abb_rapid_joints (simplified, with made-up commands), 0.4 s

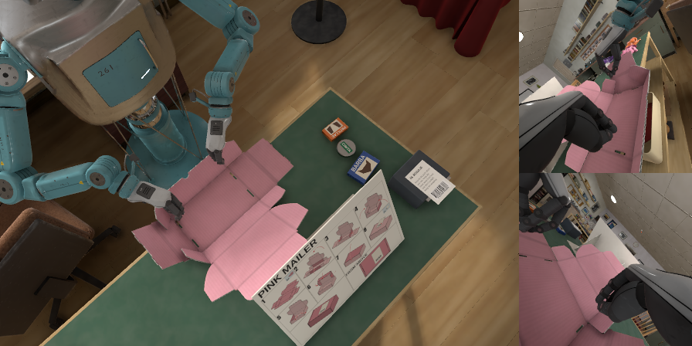R joints 38 42 -43 118 15 -54 32, 556 -162 917, 44 5 -90, 81 40 42, 0, tips 14 45 122, 22 53 126, 4 50 125. L joints 45 29 -49 110 41 -60 11, 501 32 892, 13 -19 -97, -67 71 -23, 0, tips 12 -44 121, 23 -47 125, 3 -50 126. Torso joints 288. Base. Camera 997 -142 1949, -33 20 -92, 68 72 -9
T_ROB_R: MoveAbsJ [37.6,42.4,-42.8,117.9,15.4,-53.7,32.2], v10, fine, tool0;
T_ROB_R: g_MoveTo 0.0;
T_ROB_R: Set_thumb [14.1,45.3,121.6];
T_ROB_R: Set_index [22.4,53.5,125.6];
T_ROB_R: Set_middle [3.6,50.0,125.2];
T_ROB_L: MoveAbsJ [45.3,28.5,-48.9,110.3,41.5,-60.5,11.3], v10, fine, tool0;
T_ROB_L: g_MoveTo 0.0;
T_ROB_L: Set_thumb [12.2,-44.1,120.7];
T_ROB_L: Set_index [23.3,-47.1,124.7];
T_ROB_L: Set_middle [3.2,-50.0,125.6];
Set_torso [288.4];
Set_base [0.0,0.0,0.0];

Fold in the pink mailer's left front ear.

T_ROB_R: MoveAbsJ [59.3,30.9,-58.3,88.7,53.0,-52.8,-2.5], v300, fine, tool0;
T_ROB_R: g_MoveTo 0.1;
T_ROB_R: Set_thumb [13.2,44.7,121.8];
T_ROB_R: Set_index [21.4,51.5,124.6];
T_ROB_R: Set_middle [3.1,49.8,125.3];
T_ROB_L: MoveAbsJ [24.1,36.8,-43.3,130.4,15.8,-62.1,31.3], v300, fine, tool0;
T_ROB_L: Set_thumb [11.8,-41.1,121.4];
T_ROB_L: Set_index [22.1,-49.0,125.2];
T_ROB_L: Set_middle [3.5,-49.6,125.1];
Set_base [0.0,-0.1,0.0];
